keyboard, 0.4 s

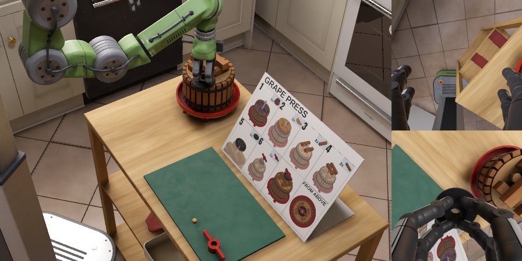R 35 1076 1308, 0 100 -1, 19 1 98, 8, tips 20 -12 146, 18 12 146, -18 7 145, -18 -10 146. L -267 1045 1676, 0 100 0, 92 0 -38, 126, tips 18 74 147, 18 -74 147, -18 -74 147, -18 74 147. Base. Camera 1328, 1 71 71, 100 -1 0

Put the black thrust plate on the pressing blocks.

R> d11 r13 w105 q2 x8
